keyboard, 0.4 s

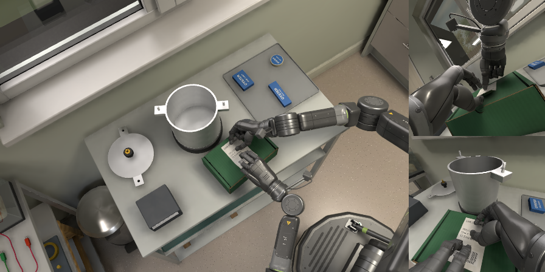R -13 1204 465, -47 78 -40, -63 2 78, 6, tips 16 32 123, 17 62 124, 7 43 71, -10 40 63, -21 39 57. L 27 1193 407, -51 62 60, 46 78 -42, 19, tips 14 -28 124, 24 -62 126, 6 -63 125, -10 -41 59, -22 -41 53. Base. Camera 1294, -9 92 38, 99 10 0

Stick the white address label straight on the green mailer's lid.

R> r1 i4 j3 z9 index -2 3 1 middle 0 0 1 little 0 0 1 L> z11 thumb 0 3 0 index 0 1 -1 ring 0 0 3 little 0 0 2
